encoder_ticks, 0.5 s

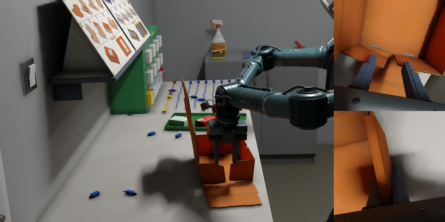R joints 88 26 -102 97 66 -68 68, 521 -61 30, 37 7 -93, 17 -98 0, 10. L joints 92 46 -96 101 92 -77 -25, 480 173 84, 7 -13 -99, -98 -18 -5, 43. Torso joints 378. Base. Camera 454 1658 667, 12 -95 -28, -99 -11 -6
3048,2343,888,3156,2794,1273,2825,10,3097,2566,961,3198,3094,1167,1767,43,378,0,0,2048

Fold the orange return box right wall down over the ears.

3053,2351,896,3163,2803,1278,2816,0,3084,2561,954,3185,3095,1175,1757,45,378,0,0,2048
